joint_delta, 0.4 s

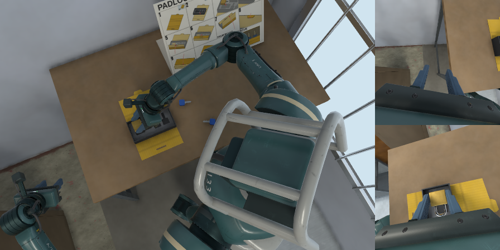R joints 69 32 -78 111 -116 64 18, 447 10 68, 25 48 -84, 87 -49 -2, 39. L joints 43 58 -28 94 -99 83 -26, 526 337 113, 35 -36 -87, -72 -69 0, 42. Torso joints 397. Base. Camera 134 146 1030, 16 -24 -96, -81 -59 1

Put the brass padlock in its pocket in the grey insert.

R494500497497493495499494 B500500500
